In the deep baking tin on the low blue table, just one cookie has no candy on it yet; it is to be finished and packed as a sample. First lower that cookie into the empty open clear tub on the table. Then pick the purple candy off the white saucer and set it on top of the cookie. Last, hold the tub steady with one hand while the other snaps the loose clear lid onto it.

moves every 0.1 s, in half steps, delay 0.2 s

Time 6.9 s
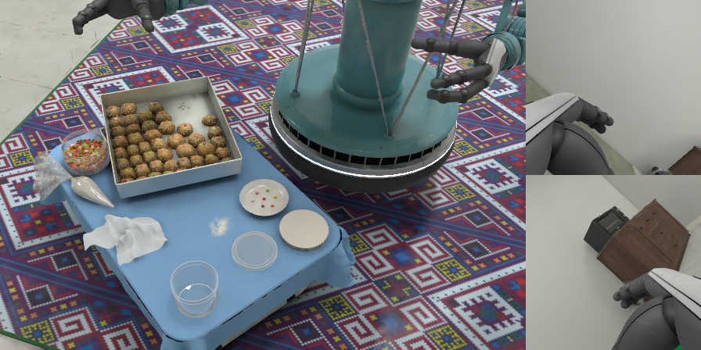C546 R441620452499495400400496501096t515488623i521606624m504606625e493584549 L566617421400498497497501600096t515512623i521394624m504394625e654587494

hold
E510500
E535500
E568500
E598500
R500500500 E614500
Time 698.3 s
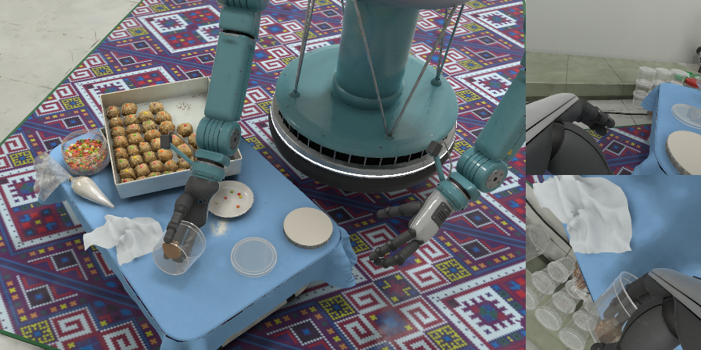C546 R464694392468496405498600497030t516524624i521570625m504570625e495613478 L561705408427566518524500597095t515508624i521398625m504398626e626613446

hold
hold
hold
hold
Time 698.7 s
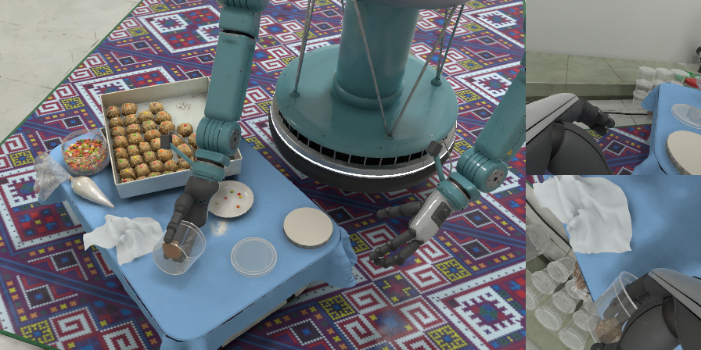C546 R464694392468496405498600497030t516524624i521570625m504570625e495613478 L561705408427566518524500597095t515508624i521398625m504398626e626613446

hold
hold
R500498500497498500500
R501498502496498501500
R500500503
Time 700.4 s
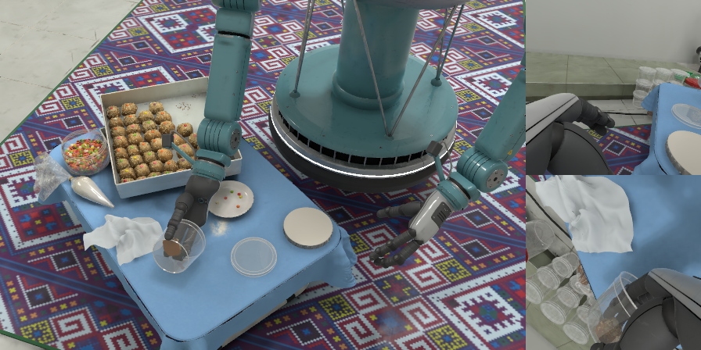C546 R464693393469490405496600491030t516524624i522570625m504570625e493613477 L561705408427566518524500597095t515508624i521398625m504398626e626613446

Ri499497499
hold
hold
hold
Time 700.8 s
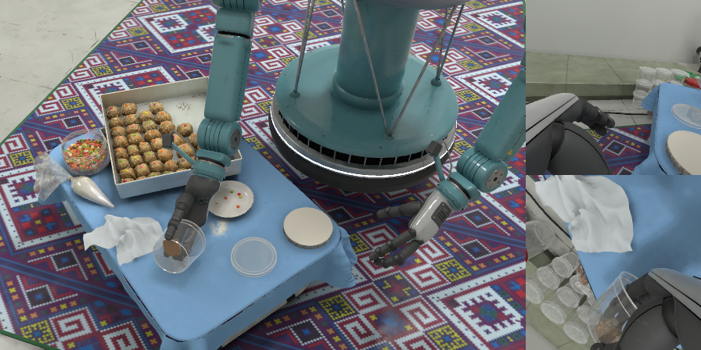C546 R464693393469490405496600491030t516524624i521569625m504570625e493613477 L561705408427566518524500597095t515508624i521398625m504398626e626613446

hold
hold
hold
hold
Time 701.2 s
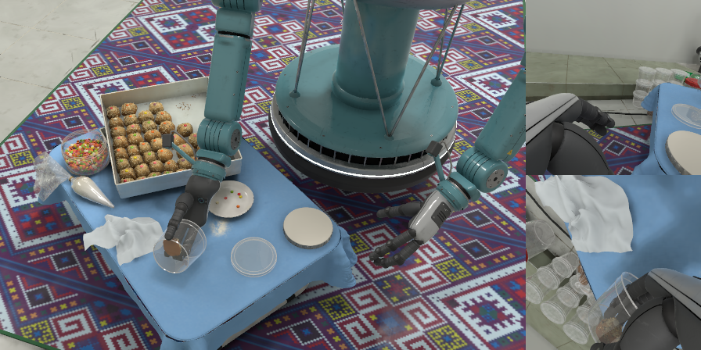C546 R464693393469490405496600491030t516524624i521569625m504570625e493613477 L561705408427566518524500597095t515508624i521398625m504398626e626613446

hold
hold
hold
hold
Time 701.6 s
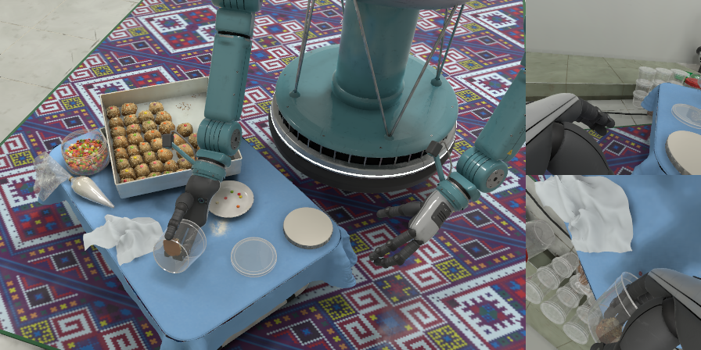C546 R464693393469490405496600491030t516524624i521569625m504570625e493613477 L561705408427566518524500597095t515508624i521398625m504398626e626613446

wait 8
Ri500498500
hold
hold
hold
hold
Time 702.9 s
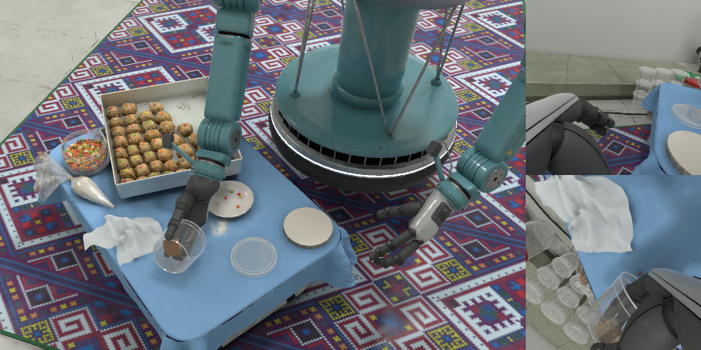C546 R464693393469490405496600491030t516524624i521570625m504570625e493613477 L561705408427566518524500597095t515508624i521398625m504398626e626613446

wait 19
Rm500497499
hold
hold
hold
Rt500505499
hold
hold
hold
hold
hold
hold
hold
hold
hold
hold
hold
hold
R502498499503502498500e497500510
R501496494508502497500e503502518
R501494492514500495500
R497492490520500493500
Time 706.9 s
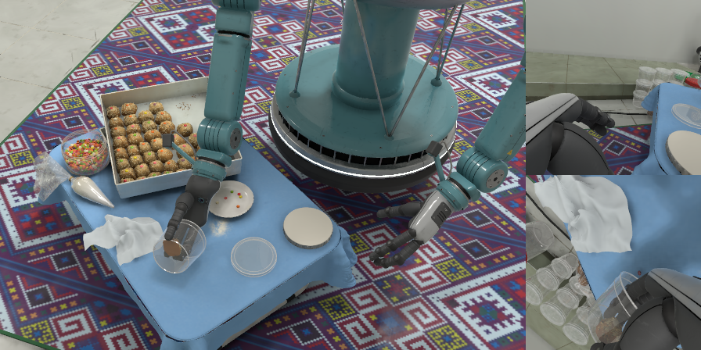C546 R464693393468493405497600494030t516524624i521570625m504570625e493613479 L561705408427566518524500597095t515508624i521398625m504398626e626613446

R497492490523500491500
R497492492526500491500t499505499
R496494495527500490500e545496487
R498496497529500492500
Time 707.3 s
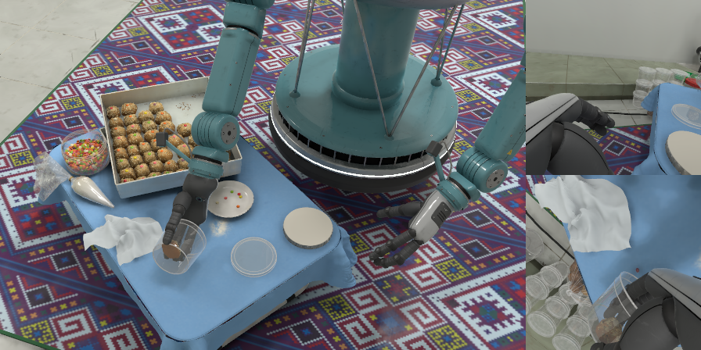C546 R464692391469510406503599510030t516524624i521570625m504570625e501614481 L561705408427566518524500597095t515508624i521398625m504398626e626613446

R496496498529500492500t500505499e517496480
R500498500527500490500e502498486
R497500502524500492500e491500491
R500500500520500493500
